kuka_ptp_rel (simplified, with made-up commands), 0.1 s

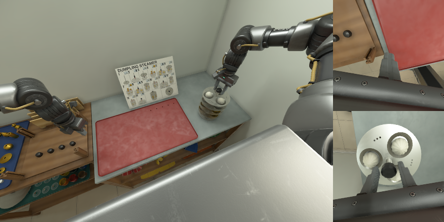R joints 114 60 -133 95 -67 10 -164, 479 -511 241, 0 0 -100, 96 29 0, 42. L joints 96 33 -117 100 -66 1 -55, 520 267 187, 0 0 -100, -50 -87 0, 0. Torso joints 861. Base. Head -22 54. Camera 118 -28 746, 54 -22 -81, -37 -93 0

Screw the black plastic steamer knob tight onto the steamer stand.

R: PTP_REL {A1 -0.01, A2 0.02, A3 -0.01, A4 -0.05, A5 0.03, A6 0.01, A7 -0.17}
R: GRIP(23.5)
L: GRIP(0.5)
